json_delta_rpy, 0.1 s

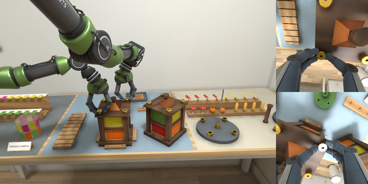R 584 -17 192, 5 -2 -100, 93 -36 5, 17, tips 0 -17 146, 12 17 146, -12 17 147. L 425 -2 191, -3 4 -100, 61 -79 -5, 17, tips 0 17 145, 12 -17 146, -12 -17 146. Base. Camera -34 -633 624, 69 60 -42, 64 -77 -4

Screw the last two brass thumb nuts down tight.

{"right": {"position": {"x": 0.7, "y": -0.2, "z": 0.6}, "rotation": {"roll": 0.0, "pitch": 0.1, "yaw": -12.0}, "grip": 0.00, "thumb": {"thumb_x": 0.0, "thumb_y": 1.8, "thumb_z": -1.5}, "index": {"index_x": 0.0, "index_y": -1.4, "index_z": -1.3}, "middle": {"middle_x": 0.0, "middle_y": -1.5, "middle_z": -0.5}}, "left": {"position": {"x": -0.1, "y": -1.1, "z": -0.7}, "rotation": {"roll": 0.0, "pitch": -0.2, "yaw": -12.0}, "grip": 0.01}}
